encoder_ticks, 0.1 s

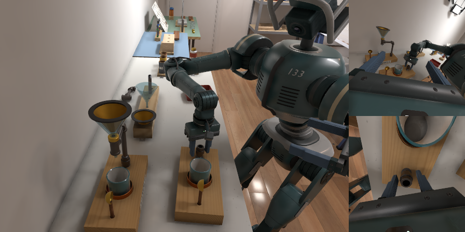R joints 79 23 -86 109 -99 95 2, 378 -40 75, -1 -3 -100, 99 -11 0, 48. L joints 8 40 43 125 -56 86 -24, 331 283 344, 40 -92 -7, -91 -40 6, 110. Torso joints 369. Base. Camera 796 559 669, -39 -75 -53, -90 44 3
2945,2310,1072,3293,916,3127,2071,48,2142,2508,2540,3470,1409,3022,1773,110,369,0,0,2048

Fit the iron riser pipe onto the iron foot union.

2980,2316,1105,3305,962,3159,2073,48,2142,2508,2540,3470,1409,3021,1773,110,369,0,0,2048
